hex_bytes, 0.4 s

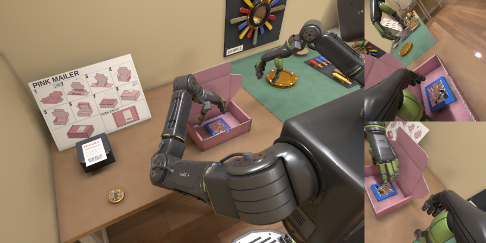R 295 587 827, -8 99 -13, -83 0 55, 42, tips 15 18 125, 21 75 125, 4 75 125, -12 76 122, -28 78 110. L 66 677 715, -2 100 5, -86 0 -52, 96, tips 15 10 124, 21 -103 125, 4 -105 125, -13 -105 121, -28 -102 103. Base. Camera 786, -5 70 71, 100 8 0

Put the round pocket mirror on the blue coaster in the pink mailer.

80C8037FD8008008009038008008008008008008008008008008008008008008007D0D857F17D58005EB000800800800800800800800800800800800800800800800800800800
